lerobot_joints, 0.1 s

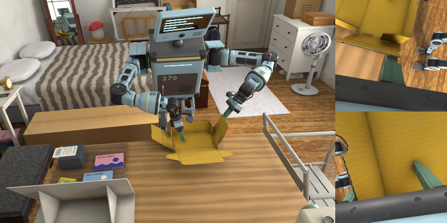R joints 104 24 -97 104 77 -67 -10, 444 -10 815, 3 25 -97, 100 3 4, 85. L joints 120 73 -105 120 110 -49 -51, 436 235 911, 11 -59 -80, -99 -7 -8, 0. Torso joints 408. Base. Camera 1683 -152 1767, -84 4 -54, 7 100 -3
{"right_j1.pos": 104.3, "right_j2.pos": 23.6, "right_j3.pos": -97.1, "right_j4.pos": 104.3, "right_j5.pos": 76.5, "right_j6.pos": -66.8, "right_j7.pos": -9.8, "right_grip.pos": 77, "left_j1.pos": 119.5, "left_j2.pos": 72.5, "left_j3.pos": -105.3, "left_j4.pos": 119.8, "left_j5.pos": 109.5, "left_j6.pos": -48.9, "left_j7.pos": -51.3, "left_grip.pos": 0, "t1.pos": 407.9, "forward.pos": 0.0, "left.pos": 0.0, "turn_left.pos": 0.0}

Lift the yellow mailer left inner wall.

{"right_j1.pos": 103.6, "right_j2.pos": 23.2, "right_j3.pos": -97.1, "right_j4.pos": 102.6, "right_j5.pos": 78.7, "right_j6.pos": -66.8, "right_j7.pos": -11.7, "right_grip.pos": 77, "left_j1.pos": 126.9, "left_j2.pos": 63.6, "left_j3.pos": -107.1, "left_j4.pos": 123.6, "left_j5.pos": 99.3, "left_j6.pos": -54.6, "left_j7.pos": -32.4, "left_grip.pos": 0, "t1.pos": 405.3, "forward.pos": 0.0, "left.pos": 0.0, "turn_left.pos": 0.0}
